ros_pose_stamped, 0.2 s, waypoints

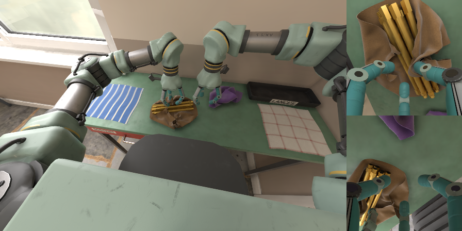R 471 -63 849, -8 -2 -100, -97 -24 8, 51, tips 0 -33 147, 29 16 146, -29 17 147. L 466 84 811, -14 -4 -99, 90 41 -15, 36, tips 0 26 147, 22 -13 147, -23 -13 146. Base. Head 10 56. Camera 96 13 1247, 55 10 -83, 17 -99 0
right_pose: {position: {x: 0.4713, y: -0.0634, z: 0.8485}, orientation: {x: 0.788, y: -0.615, z: -0.024, w: 0.034}}
right_gripper: {position: 0.0507}
right_thumb: {thumb_x: 0.0000, thumb_y: -0.0331, thumb_z: 0.1468}
right_index: {index_x: 0.0293, index_y: 0.0164, index_z: 0.1464}
right_middle: {middle_x: -0.0289, middle_y: 0.0169, middle_z: 0.1469}
left_pose: {position: {x: 0.4663, y: 0.0840, z: 0.8110}, orientation: {x: -0.541, y: -0.837, z: 0.058, w: 0.048}}
left_gripper: {position: 0.0358}
left_thumb: {thumb_x: 0.0000, thumb_y: 0.0259, thumb_z: 0.1466}
left_index: {index_x: 0.0224, index_y: -0.0129, index_z: 0.1465}
left_middle: {middle_x: -0.0226, middle_y: -0.0127, middle_z: 0.1465}
base: {forward: 0.0000, left: 0.0000, turn_left: 0.000}
head: {pan: 0.173, tilt: 0.976}

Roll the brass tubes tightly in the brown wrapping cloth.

right_pose: {position: {x: 0.4979, y: -0.0600, z: 0.8473}, orientation: {x: 0.795, y: -0.604, z: -0.036, w: 0.047}}
right_index: {index_x: 0.0295, index_y: 0.0168, index_z: 0.1471}
right_middle: {middle_x: -0.0288, middle_y: 0.0168, middle_z: 0.1470}
left_pose: {position: {x: 0.4581, y: 0.0905, z: 0.8126}, orientation: {x: -0.456, y: -0.889, z: 0.030, w: 0.020}}
left_thumb: {thumb_x: 0.0000, thumb_y: 0.0259, thumb_z: 0.1462}
left_index: {index_x: 0.0224, index_y: -0.0133, index_z: 0.1467}
left_middle: {middle_x: -0.0230, middle_y: -0.0132, middle_z: 0.1467}
